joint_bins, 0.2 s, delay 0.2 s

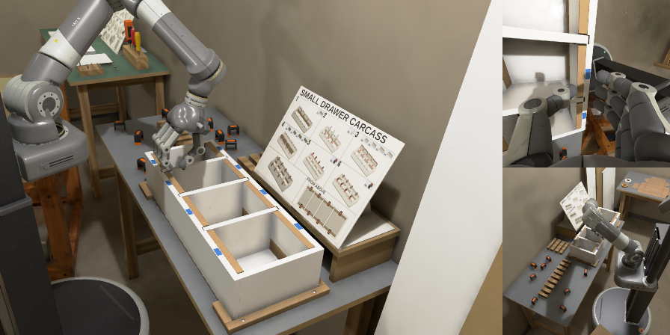R joints -13 46 -76 115 6 85 92, 298 -307 198, -35 10 -93, -90 26 36, 32, tips 0 -29 175, 30 26 178, 0 26 178, -30 26 178. Torso joints 763. Base. Camera -378 -1221 835, 64 58 -50, 69 -72 5

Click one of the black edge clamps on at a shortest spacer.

97 109 107 147 141 107 129 99 128 128 128 128 129 128 128 128 128 128 128 128 127 128 128 128
